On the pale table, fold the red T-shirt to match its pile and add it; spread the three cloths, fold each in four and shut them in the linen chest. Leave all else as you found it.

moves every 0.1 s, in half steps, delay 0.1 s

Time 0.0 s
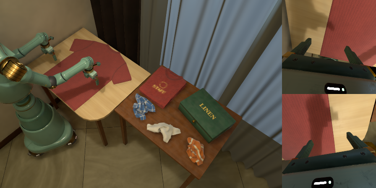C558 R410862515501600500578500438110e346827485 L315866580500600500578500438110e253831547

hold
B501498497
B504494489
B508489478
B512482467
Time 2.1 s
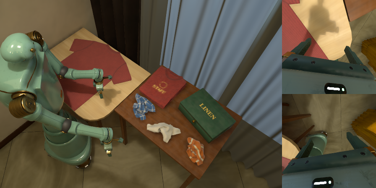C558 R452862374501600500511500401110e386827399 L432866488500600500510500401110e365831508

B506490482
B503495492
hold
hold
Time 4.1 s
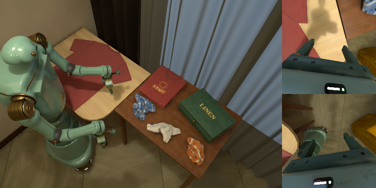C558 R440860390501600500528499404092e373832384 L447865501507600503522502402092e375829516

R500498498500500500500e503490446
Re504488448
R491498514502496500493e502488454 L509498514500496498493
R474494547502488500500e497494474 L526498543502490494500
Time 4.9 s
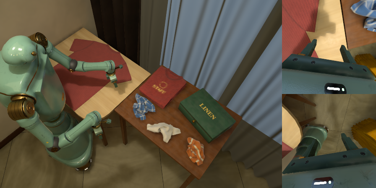C558 R431858408501600499545499410071e373830373 L457865517512599507534502406071e380825525

R458492580500478502493 L543496572504482492493
R460490580500476500500 L543496572504484492500
R458490584502476500493e521498521 L546496574504484490492
R460490582502478502500e527494521 L543496572504484490500
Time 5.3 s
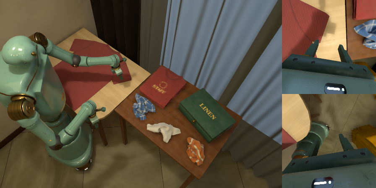C558 R423857423501600499558499418057e375830375 L465864530516598510545502411056e384821530

R460490580502476502492e531492525 L543496572504482492493
R458490582502476500500e528494535 L545496572504482492500
R463492574502480500497 L539496564504486492497
R473494555500484502500 L528496549502490492500
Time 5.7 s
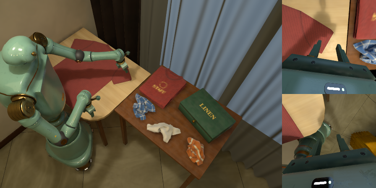C558 R414855442501600500572499430046e382828383 L476864547520597515557501418046e392813537

R482496533500490502500 L517496529502494494500
R493496514502496500500 L509498512502496498500
hold
hold
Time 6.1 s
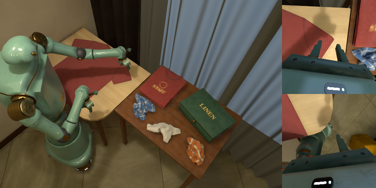C558 R411855446500600500575500434046e383828386 L478864551522596516560500420046e394810538

hold
hold
hold
R500508500e502506498 L498506498e500510498
R498520500e504520498 L498522498e500526492
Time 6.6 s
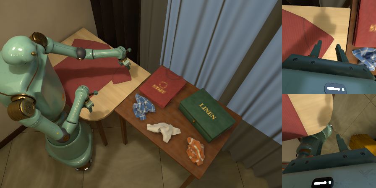C558 R412855446500600500575500434046e383828386 L478864551522596517560500420046e394810538

R498536500e504534498 L500538500e501544486
R500546500e498544500 L502548500e503552484
R500554498e494550502 L500552500e501554486
R500546500e500546500 L500546500e502552490
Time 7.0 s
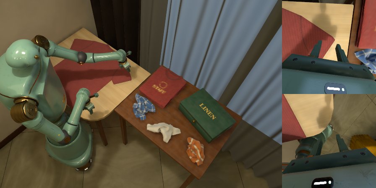C558 R411864446500600500575500434046e383835386 L478873551522596516560500420046e394818535

R500540500e508542498 L498540500e502552490
R500540500e508540498 L498542500e502552490
R500542498e508540496 L500542500e502550490
R498540500e510540496 L500540500e504550490
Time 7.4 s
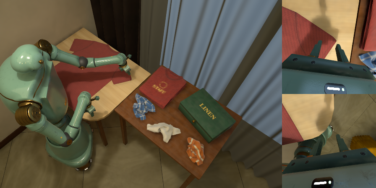C558 R412874446500600500575500434046e384847385 L478884551522596516560500420046e394832532

R498536500e512540497 L500536500e503552488
R500536500e512540497 L500536500e503552484
R500534500e518536495 L500530500e505552482
R500522500e526528493 L498520500e505546478
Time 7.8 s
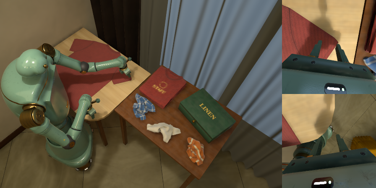C558 R411882446500600500575500434046e385853385 L478891551522596516560500420046e395841530

L500504500e505524482
Le504504490
hold
hold
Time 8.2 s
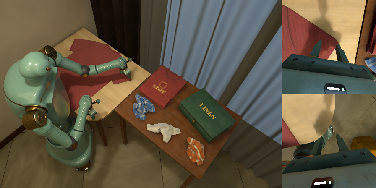C558 R411883446500600500575500434046e389857384 L478892551522596516560500420046e396847527

hold
L498510500
L498518502
L498520504
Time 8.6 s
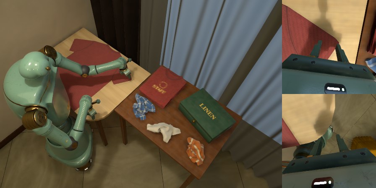C558 R411883446500600500575500434046e389857384 L478894551522596517560500420046e395847527

L500518504
L500520502
L500516502
L498510502
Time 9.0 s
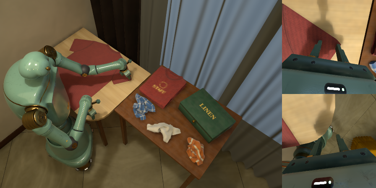C558 R411883446500600500575500434046e389857384 L478898552522596517560500420046e395847528

hold
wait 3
L500500500
L500502500
L500504500
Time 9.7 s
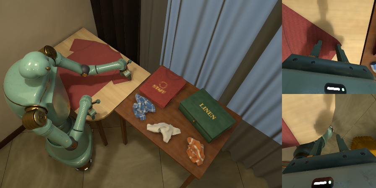C558 R411883446500600500575500434046e389857384 L478899552522596517560500420046e395847528

L498506500
L498506500500502500494
L498508502
L496508504500500500493
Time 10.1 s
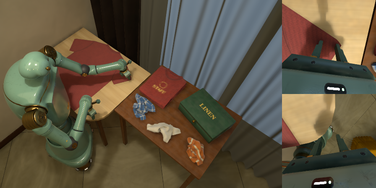C558 R411883446500600500575500434046e389857384 L478900552522596516559500419040e395847528

L494508506
L494508506500500500494
L492508506
L492506506500500502495
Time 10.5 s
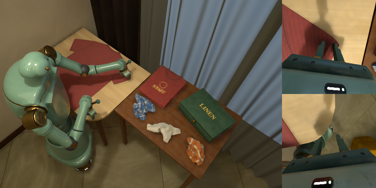C558 R411883446500600500575500434046e389857384 L478900553523596516559500419027e394847529

L492508508
L494508508500500502493
L492506508
L492508506500500500495
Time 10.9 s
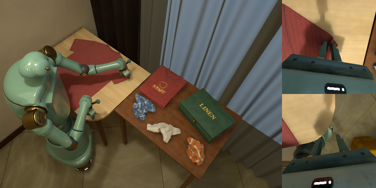C558 R411883446500600500575500434046e389857384 L477900555522596516559500419016e394848529

L492508506
L492506508500500502496
L492506508
L494506506
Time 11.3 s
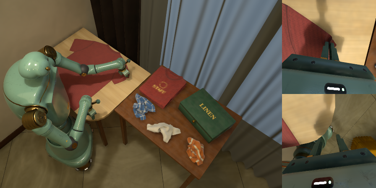C558 R411883446500600500575500434046e389857384 L476900556522596516559500419005e393848530

L494506506
hold
L496508502
hold
hold
L496506502
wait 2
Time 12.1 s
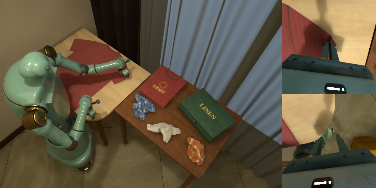C558 R411883446500600500575500434046e389857384 L475900556522596516559500419005e393848530

L498508500
hold
hold
hold
L496506502
hold
hold
L498508500
hold
hold
hold
L498506500
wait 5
L498508502
hold
hold
L498506500
hold
hold
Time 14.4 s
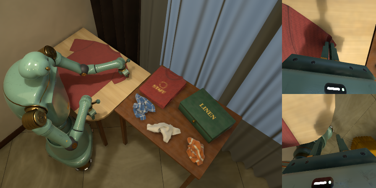C558 R411883446500600500575500434046e389857384 L475900556522596516559500419005e393848530

hold
hold
L498508502
hold
hold
L498506500
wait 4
L498508502
hold
hold
L498506500
hold
hold
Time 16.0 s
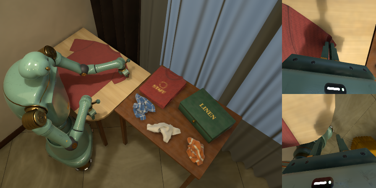C558 R411883446500600500575500434046e389857384 L475900556522596516559500419005e393848530

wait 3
L498508502
hold
hold
L496500500
L496490500
L494476502500498500495
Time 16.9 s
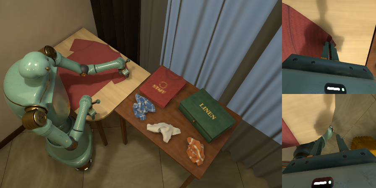C558 R411884446500600500575500434046e389857384 L475900556522596516559500419005e393848530

L494462502
L492458502
L492460506
L490460508
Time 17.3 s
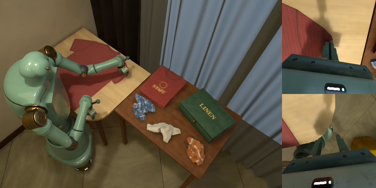C558 R412883446500600500575500434046e389857384 L474891557522596516560500420004e392849529

L490460506
L490470504
L494480504
L496490504
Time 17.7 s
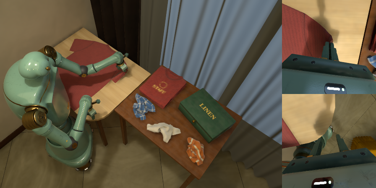C558 R411883446500600500575500434046e389857384 L472885559522596516560500420004e393849528

hold
hold
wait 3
L498488502
L496478504
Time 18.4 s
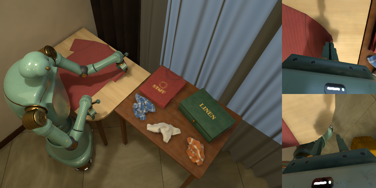C558 R411883446500600500575500434046e389857384 L472884559522596516560500420004e393849528

L494474504
L494474504
L496474502502500500500
L496476502
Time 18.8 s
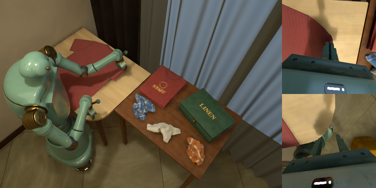C558 R411883446500600500575500434046e389857384 L471879560522596516560500420004e394848526

L496484502
hold
hold
hold
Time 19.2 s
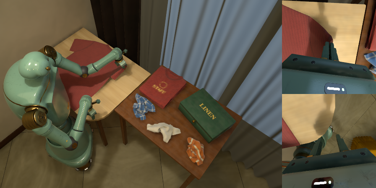C558 R411883446500600500575500434046e389857384 L470876560522596517560501420004e394848526

B499501500
B495505500
B488512500
B480520500
B474526500
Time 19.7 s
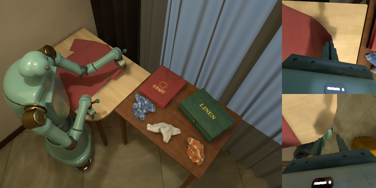C558 R408884449500600500575500434046e384857388 L467876563522596517560501420004e389848530

B471529500
B470530500
B471528500
B475524500
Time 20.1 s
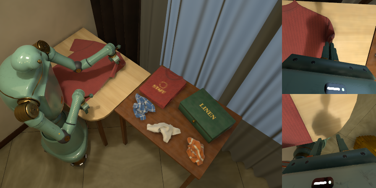C558 R396883460500600500575500434046e374857397 L455876574522596517560501420004e379848539

B481518500
B488512500
hold
hold
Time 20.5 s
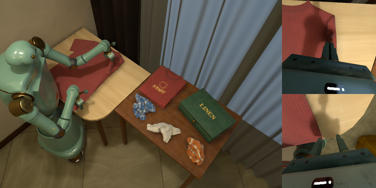C558 R387883468500600500575500434046e364857405 L445876582522596517560500420004e370848547

hold
hold
hold
hold
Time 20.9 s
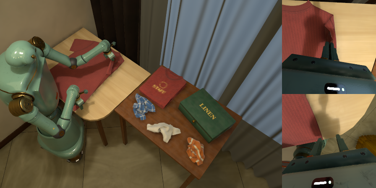C558 R387883467500600500575500434046e364857405 L446876581522596517560501420004e370848547

hold
R494504504
R487508513
R479516521
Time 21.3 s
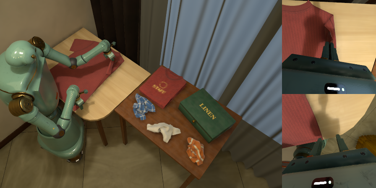C558 R386884468500600500575500434046e363858406 L446876581522596517560501420004e370848547

R473520525
R469522527
R469522529
R471524529
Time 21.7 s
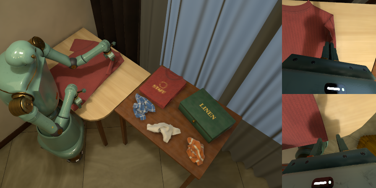C558 R381889474500600500575500434046e357861412 L446876581522596517560501420004e370848547

R471522527
R477516523
R485510515
R492506506
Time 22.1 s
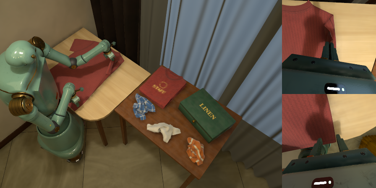C558 R376893479500600500575500434046e351863416 L446876581522596517560501420004e370848547

R496502502
hold
hold
R496506496e498500494
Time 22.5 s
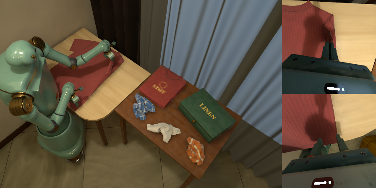C558 R375894480500600500575500434046e349863417 L446876581522596517560501420004e370848547

R494512494
R492516494
R492516494
R490516494
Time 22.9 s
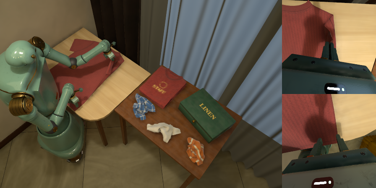C558 R374896479500600500575500434046e347864416 L446876581522596517560501420004e370848547

R492514494
R494508496500502500500
hold
hold
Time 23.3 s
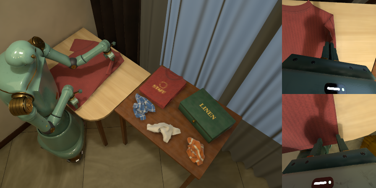C558 R372899478500600500575500433046e343865415 L446876581522596517560501420004e370848547

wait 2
R500500500
R500502500
R500504500500500500492
R496502502
R494500504500500500493
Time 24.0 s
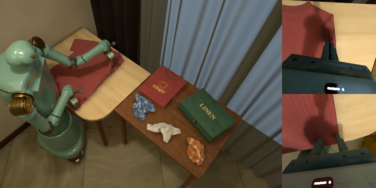C558 R372899478500600500574500433038e342865416 L446876581522596517560501420004e370848547

R492500506
R492500506500500500492
R492500504
R494500504500500500493
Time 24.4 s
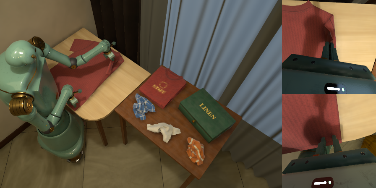C558 R371900479500600500574500433023e341865417 L446876581522596517560501420004e370848547

R494500506
R492500506500500500493
R492500506
R492502506500500500493
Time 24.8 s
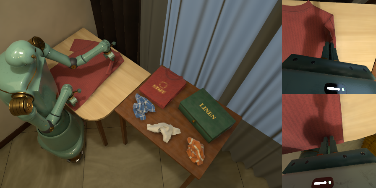C558 R369900481500600500574500433007e340865418 L446876581522596517560501420004e370848547

R494502504
R496500502
R498502500
R498504500
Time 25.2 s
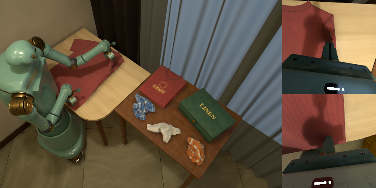C558 R368900482500600500574500433000e339865418 L446876581522596517560501420004e370848547

hold
hold
hold
R500496500500498500510
R500492500500498498520
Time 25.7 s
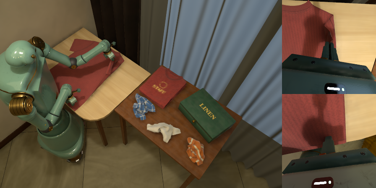C558 R368901482500600500574500433000e339865419 L446876581522596517560501420004e370848547

R500492498
R504494496500500500518
R512496491
R517500485500500500508
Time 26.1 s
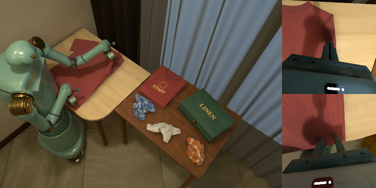C558 R369899481500600500575500434038e340865418 L446876581522596517560501420004e370848547

R515500485
R511500487
R508500494
hold
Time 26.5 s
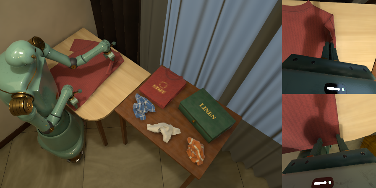C558 R372899478500600500575500434046e341865416 L446876581522596517560501420004e370848547

hold
hold
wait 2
R500502500
R500504500
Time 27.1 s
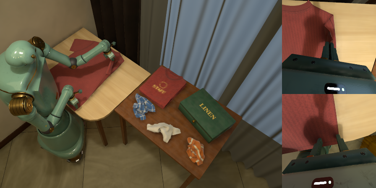C558 R372900478500600500575500434046e341865416 L446876581522596517560501420004e370848547

R498504500
R498504500
R500504498
R500504500
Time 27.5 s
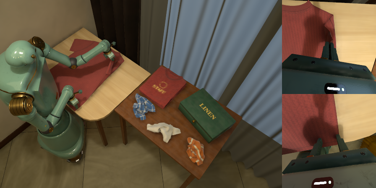C558 R372901478500600500575500434046e340865416 L446876581522596517560501420004e370848547

R500506500
hold
hold
R500504500
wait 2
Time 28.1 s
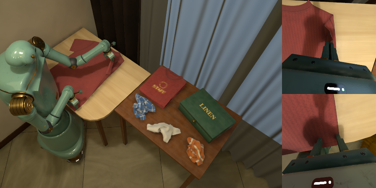C558 R372901478500600500575500434046e339865417 L446876581522596517560501420004e370848547

R498502500500500500490
R496504502500500500490
R494504504500500500493
R492504504
R492504504498500500492
